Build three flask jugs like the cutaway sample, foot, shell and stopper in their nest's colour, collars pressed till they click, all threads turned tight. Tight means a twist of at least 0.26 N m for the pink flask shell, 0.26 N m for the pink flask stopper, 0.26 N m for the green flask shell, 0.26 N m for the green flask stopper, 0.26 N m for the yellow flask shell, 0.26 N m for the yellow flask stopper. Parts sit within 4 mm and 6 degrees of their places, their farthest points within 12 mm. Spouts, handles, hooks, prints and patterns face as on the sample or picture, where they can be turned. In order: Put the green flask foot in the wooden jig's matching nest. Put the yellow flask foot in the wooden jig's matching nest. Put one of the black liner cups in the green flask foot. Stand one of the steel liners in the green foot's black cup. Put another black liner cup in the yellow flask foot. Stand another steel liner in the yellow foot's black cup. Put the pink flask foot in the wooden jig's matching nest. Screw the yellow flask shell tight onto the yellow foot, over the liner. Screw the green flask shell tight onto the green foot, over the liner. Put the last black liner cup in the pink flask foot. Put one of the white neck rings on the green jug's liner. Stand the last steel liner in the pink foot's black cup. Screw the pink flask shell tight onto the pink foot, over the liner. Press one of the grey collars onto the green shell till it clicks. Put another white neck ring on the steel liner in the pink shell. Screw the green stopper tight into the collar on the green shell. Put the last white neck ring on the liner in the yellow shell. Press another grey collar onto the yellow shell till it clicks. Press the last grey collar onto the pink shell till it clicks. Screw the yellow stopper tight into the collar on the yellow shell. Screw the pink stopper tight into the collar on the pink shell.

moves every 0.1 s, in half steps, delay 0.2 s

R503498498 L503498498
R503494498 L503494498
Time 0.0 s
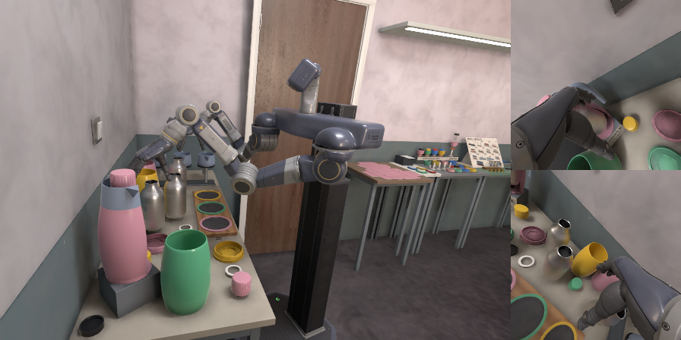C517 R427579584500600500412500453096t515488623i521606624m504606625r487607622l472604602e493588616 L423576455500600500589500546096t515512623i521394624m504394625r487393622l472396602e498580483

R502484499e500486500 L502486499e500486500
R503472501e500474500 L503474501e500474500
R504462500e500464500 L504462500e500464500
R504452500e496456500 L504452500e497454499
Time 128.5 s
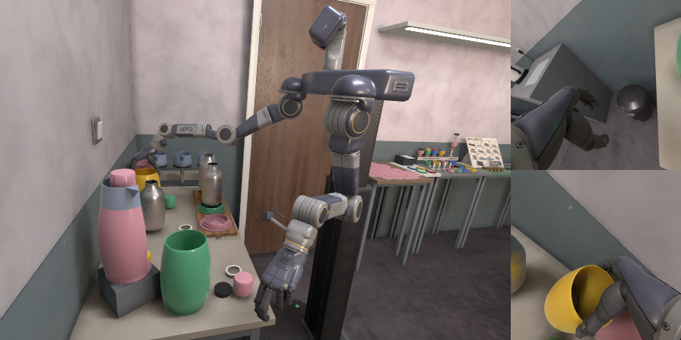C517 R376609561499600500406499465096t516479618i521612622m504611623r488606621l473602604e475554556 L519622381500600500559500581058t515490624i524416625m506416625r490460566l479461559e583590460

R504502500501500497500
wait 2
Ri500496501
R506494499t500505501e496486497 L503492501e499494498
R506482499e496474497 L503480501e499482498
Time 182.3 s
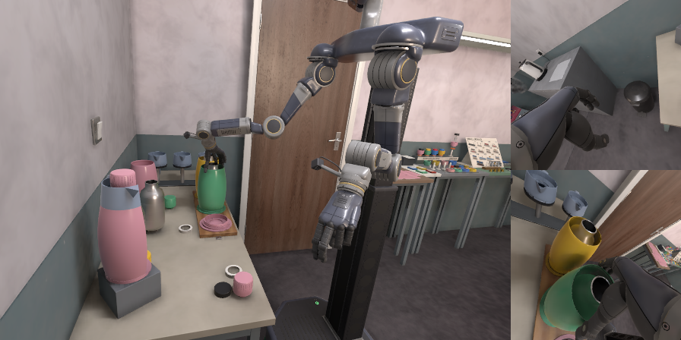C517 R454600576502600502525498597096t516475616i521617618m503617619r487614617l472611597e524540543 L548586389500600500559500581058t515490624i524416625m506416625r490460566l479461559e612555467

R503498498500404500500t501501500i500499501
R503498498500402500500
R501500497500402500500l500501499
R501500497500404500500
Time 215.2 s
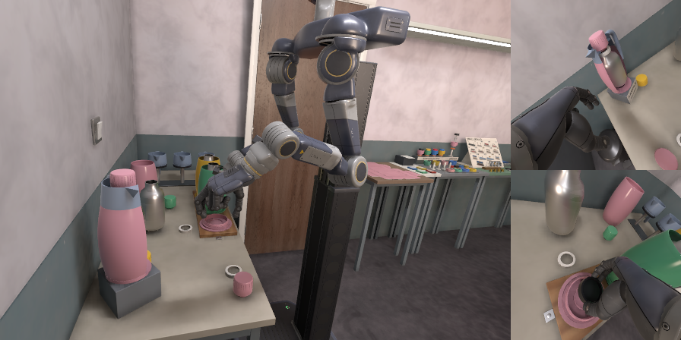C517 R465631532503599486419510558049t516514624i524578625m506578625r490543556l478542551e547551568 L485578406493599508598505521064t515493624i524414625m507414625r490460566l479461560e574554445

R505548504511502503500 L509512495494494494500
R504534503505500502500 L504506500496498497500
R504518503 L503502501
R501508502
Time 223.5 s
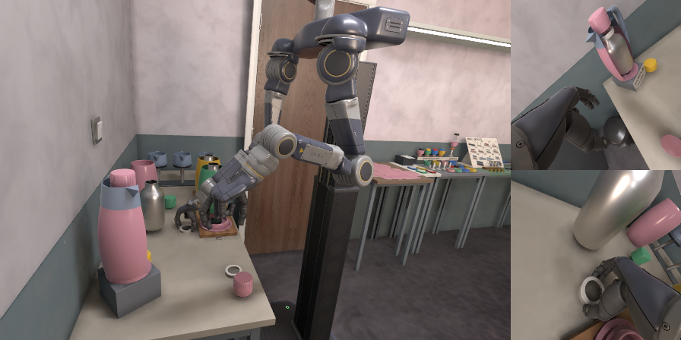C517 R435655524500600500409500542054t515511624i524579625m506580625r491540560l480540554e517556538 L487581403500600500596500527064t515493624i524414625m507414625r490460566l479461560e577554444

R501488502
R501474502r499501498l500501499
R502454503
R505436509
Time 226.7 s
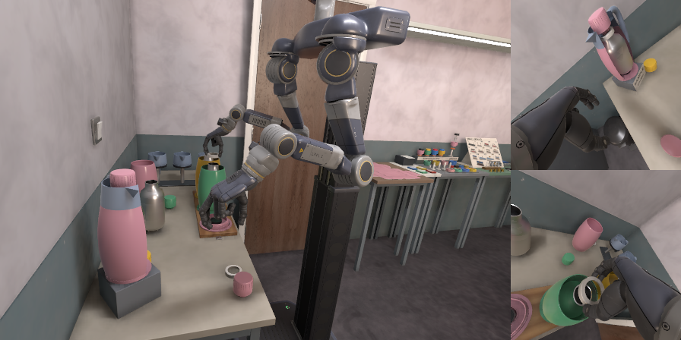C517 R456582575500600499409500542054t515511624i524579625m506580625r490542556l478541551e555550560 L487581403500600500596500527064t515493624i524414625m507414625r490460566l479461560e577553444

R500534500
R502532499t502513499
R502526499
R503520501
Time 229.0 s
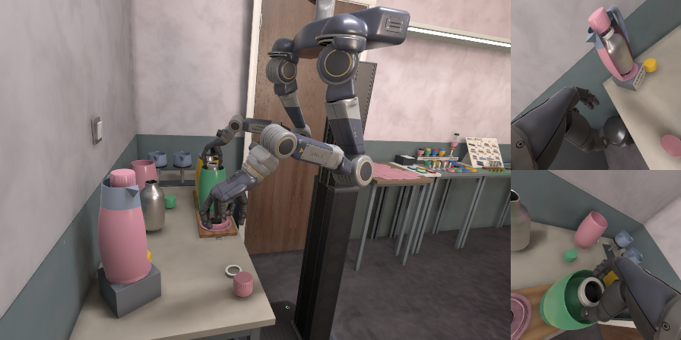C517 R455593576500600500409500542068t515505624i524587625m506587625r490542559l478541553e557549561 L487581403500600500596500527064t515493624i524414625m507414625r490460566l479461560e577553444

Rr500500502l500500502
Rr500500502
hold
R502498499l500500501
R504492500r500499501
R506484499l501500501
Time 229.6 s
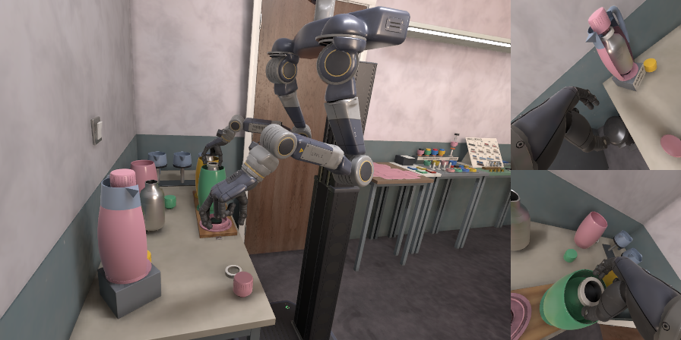C517 R455593576500600500409500542067t515506624i524587625m506588625r490541565l478540558e557549561 L487581403500600500596500527064t515493624i524414625m507414625r490460566l479461560e577553444

R504470500r500499501
R503456501
R502448499l500499501
R502452499
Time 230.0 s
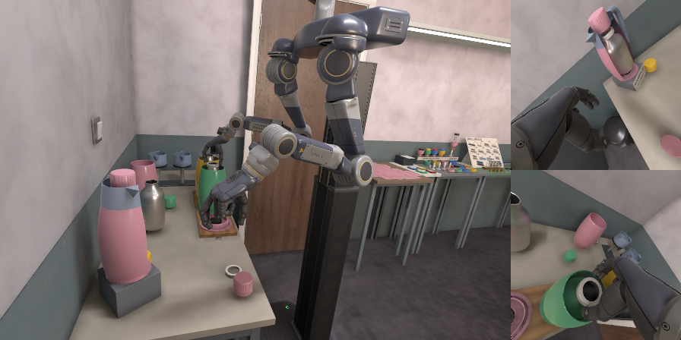C517 R455590575500600500409500542067t515506624i524587625m506588625r490540566l479540559e557549561 L487581403500600500596500527064t515493624i524414625m507414625r490460566l479461560e577553444

R502470499
R501488502
hold
hold
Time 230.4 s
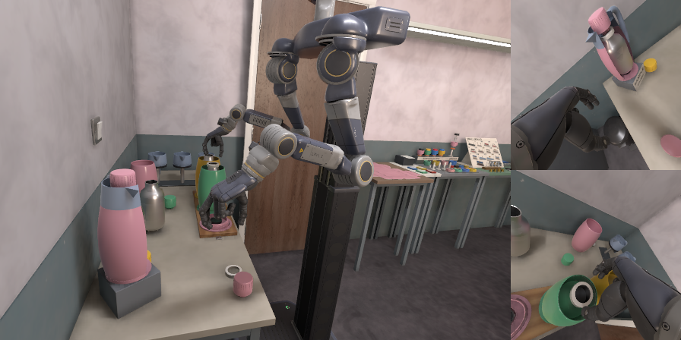C517 R456580575499600500409500542067t515506624i524588625m506588625r490540566l479539560e555550560 L487581403500600500596500527064t515493624i524414625m507414625r490460566l479461560e577553444

hold
hold
B500495500
B500485500
B500474500
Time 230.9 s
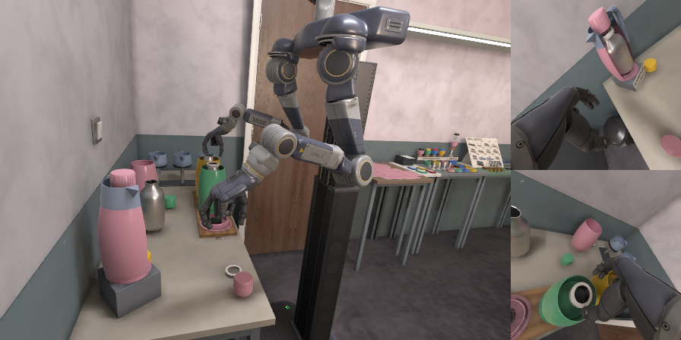C517 R455580575500600500409500542067t515506624i524588625m506588625r490540566l479539560e555550560 L487581403500600500596500527064t515493624i524414625m507414625r490460566l479461560e577553444

B500465500
R498504513 B500457500
B500450500
B500445500
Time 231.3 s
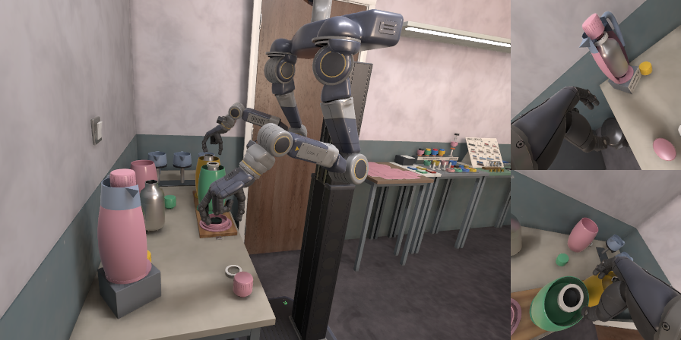C517 R453580584499600500409499542067t515506624i524588625m506588625r490540566l479539560e552550569 L485581412500600500596500527064t515493624i524414625m507414625r490460566l479461560e574553453

B500442500
B500440500
B500440500
B500442500
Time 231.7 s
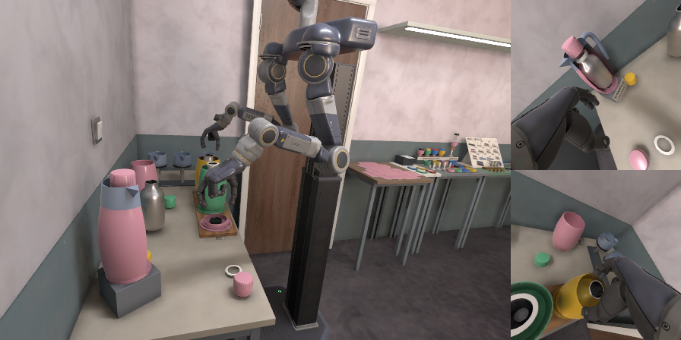C517 R447580608499600500409500542067t515506624i524588625m506588625r490540566l479539560e546550592 L479581436500600500596500527064t515493624i524414625m507414625r490460566l479461560e568553477

B500446499
B500451499
B500458500
B500466501
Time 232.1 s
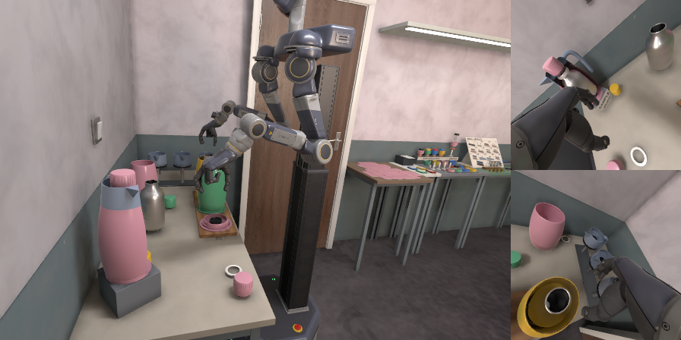C517 R440580634500600500409500542067t515506624i524588625m506588625r490540566l479539560e539550617 L472581461500600500596500527064t515493624i524414625m507414625r490460566l479461560e561553501

B500475500
B500486500
hold
hold
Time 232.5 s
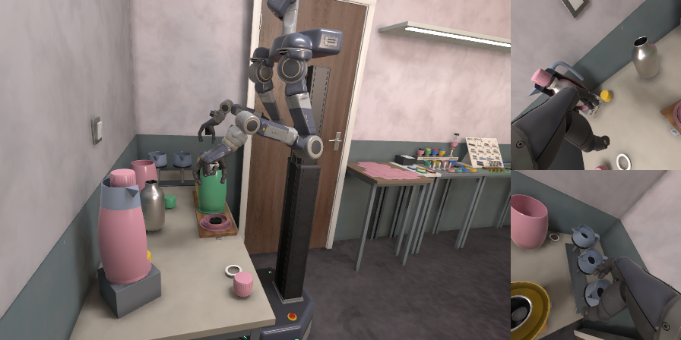C517 R436580649500600500409500542067t515506624i524588625m506588625r490540566l479539560e535550633 L467581477500600500596500527064t515493624i524414625m507414625r490460566l479461560e557553517

hold
hold
hold
hold
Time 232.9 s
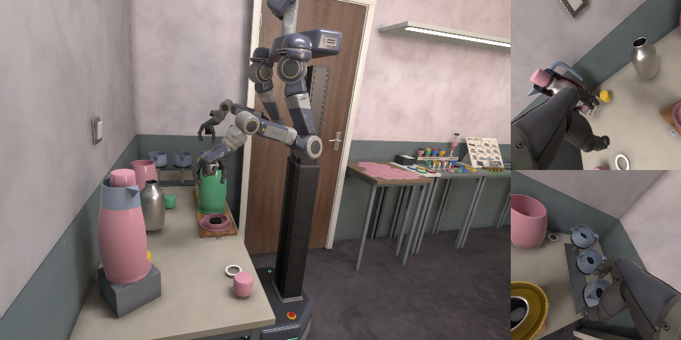C517 R436580649500600500409500542067t515506624i524588625m506588625r490540566l479539560e535550633 L468581476500600500596500527064t515493624i524414625m507414625r490460566l479461560e557553518

hold
hold
hold
R498498485500496500500t500502500i500498500m500498500
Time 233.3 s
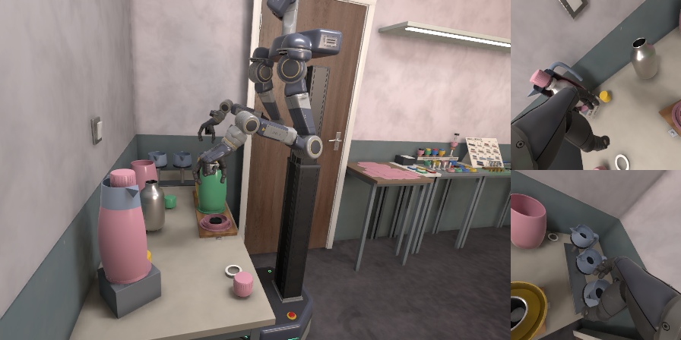C517 R435580650500600500409500542067t515506624i524588625m506588625r490540566l479539560e535550633 L467581477500600500596500527064t515493624i524414625m507414625r490460566l479461560e557553518

R493498467500492500500t500504500l500500499
R486500442500484500500t500508500i499495500m500496499r500500498l500501498
R480500419500478500500t500502500i500498500m500499500r499500500l500501500
R477500405500474500500t499498500i500501500l500500501
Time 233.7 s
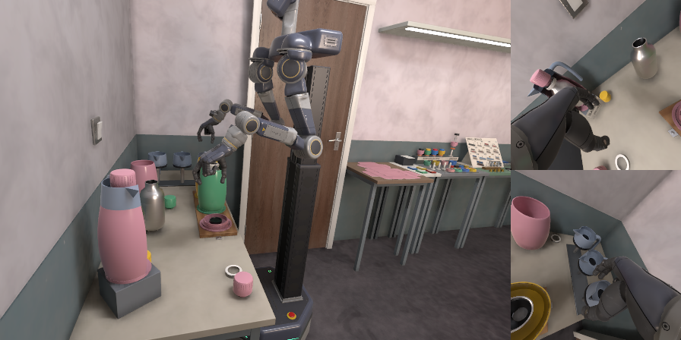C517 R435580646500600500408500539064t516508624i524586625m506587625r490540566l479539560e534551634 L467581477500600500596500527064t515493624i524414625m507414625r490460566l479461560e557553518

R475498399500474500500i500502500r500500501
R474498397500474500500i500501500
R474500397500472500500l501500500
R475500399498472501500
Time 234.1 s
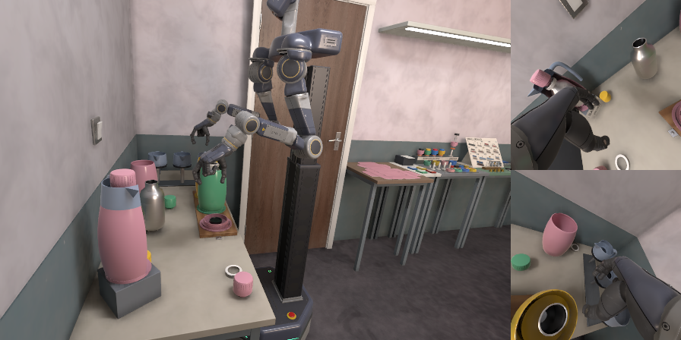C517 R429580626500600500402500522062t515509625i524585625m506586625r490540566l478539560e528553634 L467581477500600500596500527064t515493624i524414625m507414625r490460566l479461560e557553518

R476498401498472501500
R476498401500472500500
R475500399500474500500
R475502399498474501500
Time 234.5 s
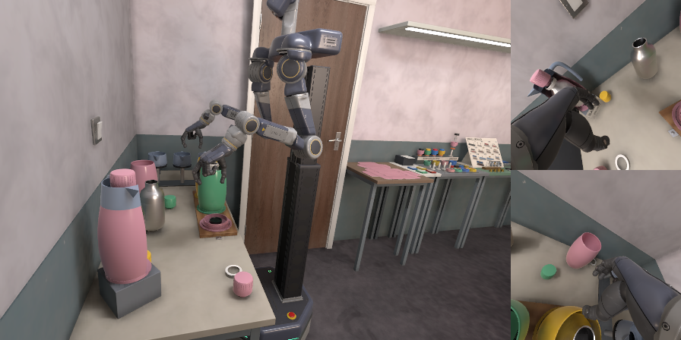C517 R423580603500600500400500501062t515508625i524585625m506586625r490540566l479539560e519556629 L467581477500600500596500527064t515493624i524414625m507414625r490460566l479461560e557553518

R476502401498472501500
R476506401500472500500
R476508401500474500500
R476512401498474501500
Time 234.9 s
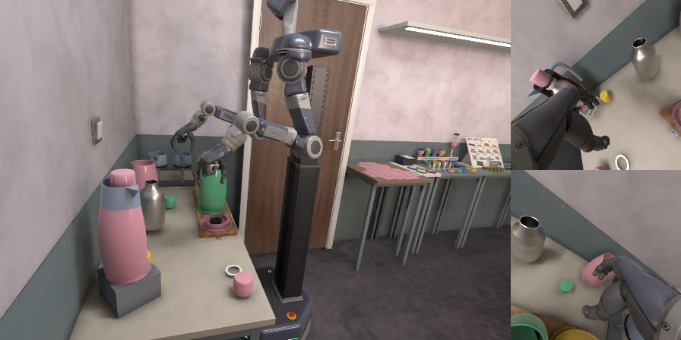C517 R417581581500600500402500480062t515508625i524585625m506586625r490540566l479539560e508557619 L467581477500600500596500527064t515493624i524414625m507414625r490460566l479461560e557553518

R476514404498472501500
R476518404498472501500e462486445
R476520404498474501500
R477522403498474501500
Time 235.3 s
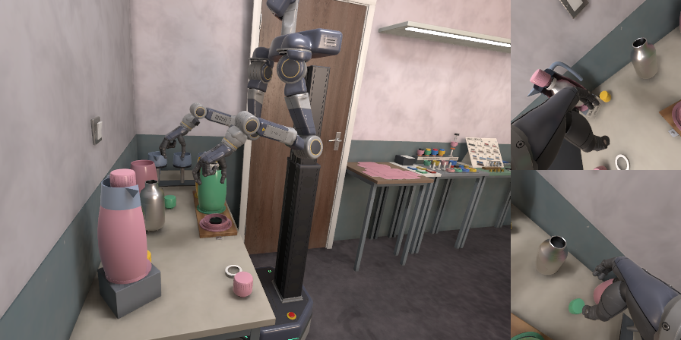C517 R411583559500600500408501460062t515508625i524585625m506586625r490540566l479539560e498556609 L467581477500600500596500527064t515493624i524414625m507414625r490460566l479461560e557553518

R476522404499474503500
R477524405499472503500
R477526410498474501500
R481530430498480501500
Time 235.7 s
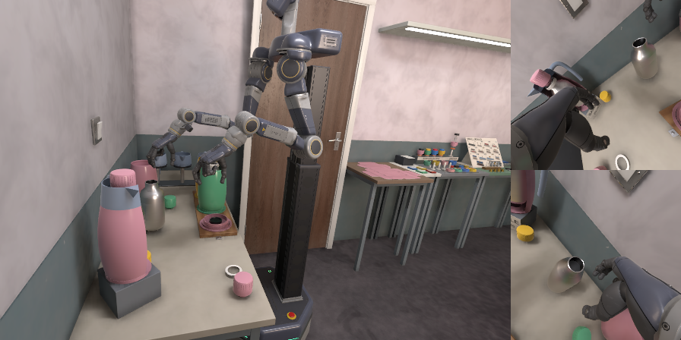C517 R405588536500600501419500442062t515508625i524585625m506586625r490540566l479539560e488551597 L467581477500600500596500527064t515493624i524414625m507414625r490460566l479461560e557553518

R489530456498488501500
R496520481498494501500
R500506496
hold
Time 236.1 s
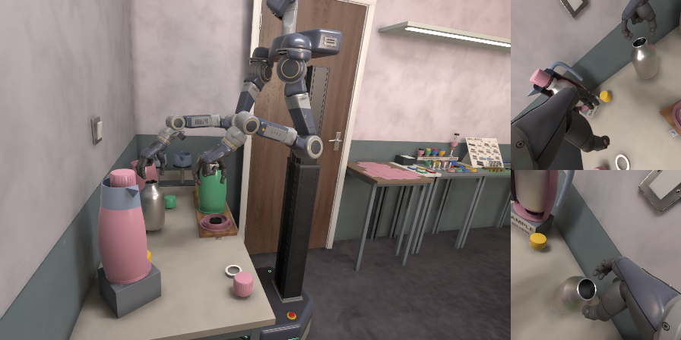C517 R401595520500600501429500430062t515508625i524585625m506586625r490540566l479539560e479544588 L467581477500600500596500527064t515493624i524414625m507414625r490460566l479461560e557553518

hold
hold
hold
hold
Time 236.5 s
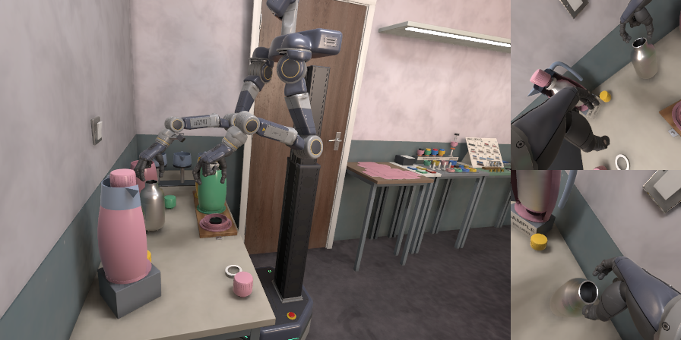C517 R400596519499600500430500429062t515508625i524585625m506586625r490540566l479539560e479544588 L467581477500600500596500527064t515493624i524414625m507414625r490460566l479461560e557553518

hold
R503498505
hold
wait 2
R500508504
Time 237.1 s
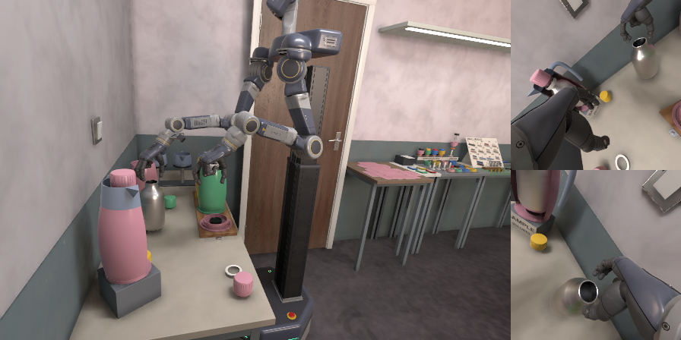C517 R401596520499600500429500429062t515508625i524585625m506586625r490540566l479539560e479544588 L467581477500600500596500527064t515493624i524414625m507414625r490460566l479461560e557553518

R498518505499500498500
R501528506
R500530504
R502524503
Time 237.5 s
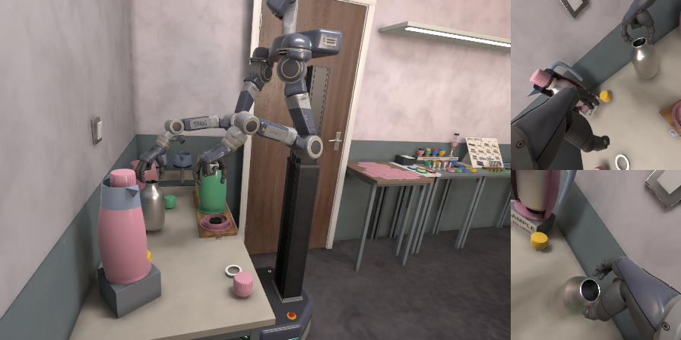C517 R400599520500600500429500429062t515508625i524585625m506586625r490540566l479539560e478544588 L467581477500600500596500527064t515493624i524414625m507414625r490460566l479461560e557553518

R503514501
R503506501
R501500502
hold
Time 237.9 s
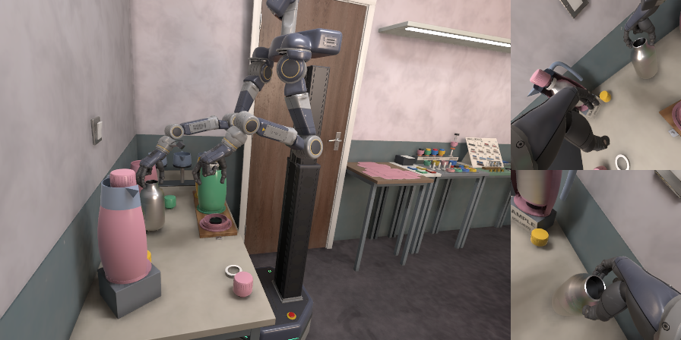C517 R400604520500600500430500429062t515508625i524585625m506586625r490540566l479539560e478543588 L467581477500600500596500527064t515493624i524414625m507414625r490460566l479461560e557553518

Rt500504500i500495500m500496500
Rt500512500i500488500m500488500
Ri500488500m500488500
Rt500499500i500501500m500500499
Rt501505499i500499499m500500499r500500499l500500499
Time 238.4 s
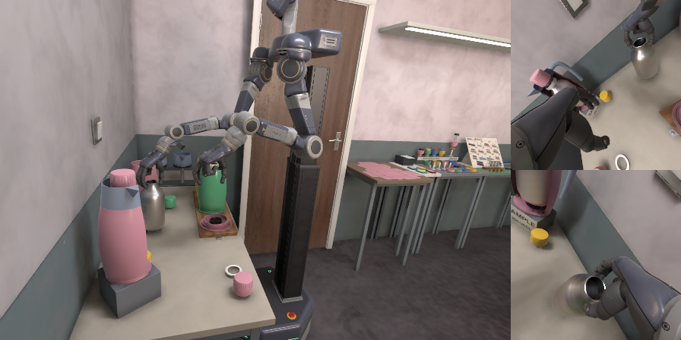C517 R400604520500600500429500429048t515515625i524578625m506578626r490540566l479539560e478543588 L467581477500600500596500527064t515493624i524414625m507414625r490460566l479461560e557553518

Rt501514498i499495499m500496499r500500497l500500497
Rt502521496i499489499m500490498
Rt501518497i499489499r500500497l501500497
Rt501519496i499487498m500489497r500500497
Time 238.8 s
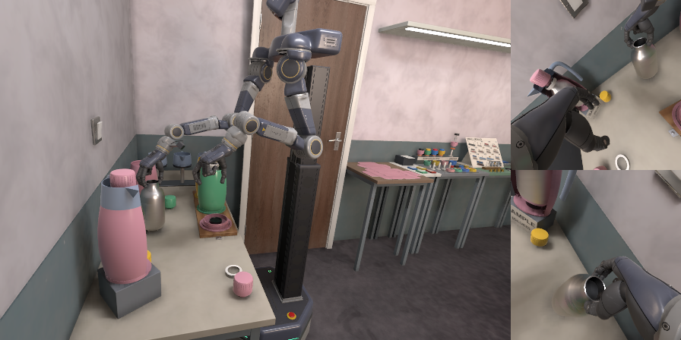C517 R400604520500600500429500429046t515517624i524578625m506577625r490540564l479539558e478543588 L467581477500600500596500527064t515493624i524414625m507414625r490460566l479461560e557553518

Rr500500497l501501498
Rm500490498r500500497l500500498
Rt502520496r500500497l500500498
R501494502
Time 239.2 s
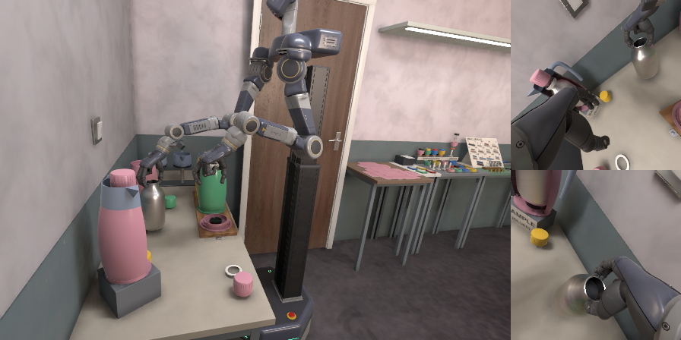C517 R400604520500600500429500429044t515517624i524577625m506576625r490540561l479540555e478543588 L467581477500600500596500527064t515493624i524414625m507414625r490460566l479461560e557553518

R502490503r500501498l500501498
R504478503
R508468502
R519460505502498499500r499501499l500501499
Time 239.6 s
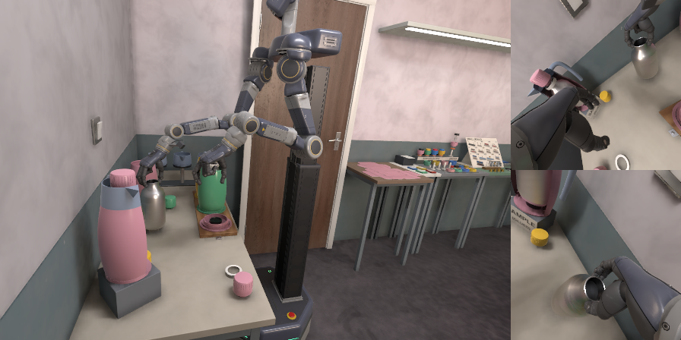C517 R400603520500600500429500429044t515517624i524577625m507576625r490540558l479540552e478544588 L467581477500600500596500527064t515493624i524414625m507414625r490460566l479461560e557553518

R534456508
R550454511502496499500
R564454512503494496500r500501499l500501499
R578458516503494496500
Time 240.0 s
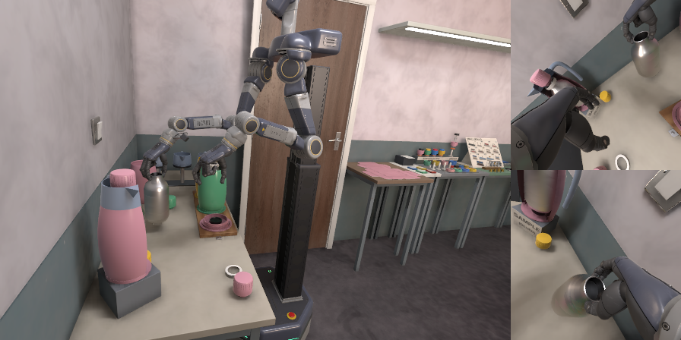C517 R406595521501600501430501428044t515517624i524577625m507576625r490541557l478541551e481546590 L467581477500600500596500527064t515493624i524414625m507414625r490460566l479461560e557553518

R589462516504492495500
R597466517504492495500
R599468518504492495500
R599478520504492495500
